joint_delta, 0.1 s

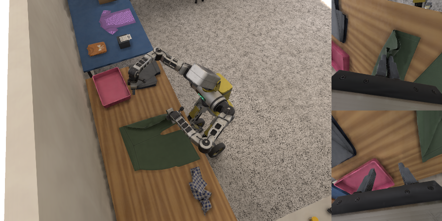R joints 126 57 -111 86 -80 95 -128, 488 -366 1000, 15 -8 -99, 44 90 -1, 61. L joints 93 26 -92 113 -79 55 -100, 346 -69 888, -8 -56 -82, 5 82 -57, 5. Torso joints 296. Base. Camera 767 704 2393, -24 -47 -85, -85 53 -5

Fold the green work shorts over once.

R498496501498501499502500 L499490501501497498503499 B504500511
